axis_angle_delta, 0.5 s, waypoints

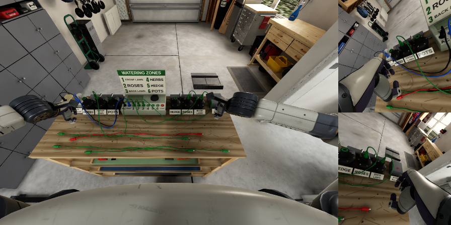R 474 -244 1048, 4 10 -99, 93 -37 0, 10, tips 17 29 106, 18 65 107, 6 43 74, -10 40 66, -21 39 60. L 455 483 1037, -2 7 -100, -93 -36 -1, 11, tips 18 -29 107, 17 -65 108, 7 -44 74, -10 -40 66, -21 -39 60. Base. Head 0 53. Camera 124 0 1519, 60 0 -80, 0 -100 0

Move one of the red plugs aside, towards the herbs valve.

right position: 0.0 0.0 0.0; gripper: 1.0; thumb: 0.0 0.0 0.0; index: 0.0 0.0 0.0; middle: 0.0 0.0 0.0; ring: 0.0 0.0 -0.1; little: 0.0 0.0 0.0
left position: -4.7 7.8 -6.2; rotation: 0.94 0.34 -0.09 35.3; gripper: 1.1; thumb: 0.0 0.0 0.0; index: 0.0 0.0 0.0; middle: 0.0 0.0 0.0; ring: 0.0 0.0 0.0; little: 0.1 0.0 0.0
base: 0.0 0.0 0.0
